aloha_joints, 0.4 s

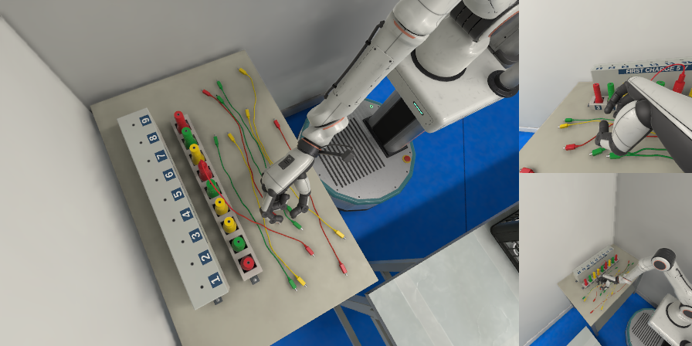R joints -7 42 119 -18 -51 76, 673 217 91, 19 67 -72, 98 -15 12, 8, tips 25 46 154, 25 88 157, 9 62 105, -14 57 94, -30 56 85. Torso joints 580. Base. Camera 849 273 891, -20 -25 -95, -89 45 7
[-0.114, 0.735, 2.081, -0.312, -0.881, 1.334, 0.06, 0.025, 0.046, 0.154, 0.025, 0.088, 0.157, 0.009, 0.062, 0.105, -0.014, 0.057, 0.094, -0.030, 0.056, 0.085, 0.580, 0.000, 0.000, 0.000]

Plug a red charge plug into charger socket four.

[-0.211, 0.756, 1.943, -0.767, -0.604, 1.382, 0.06, 0.025, 0.046, 0.154, 0.025, 0.088, 0.157, 0.009, 0.062, 0.105, -0.014, 0.057, 0.094, -0.030, 0.056, 0.084, 0.580, 0.000, 0.000, 0.000]
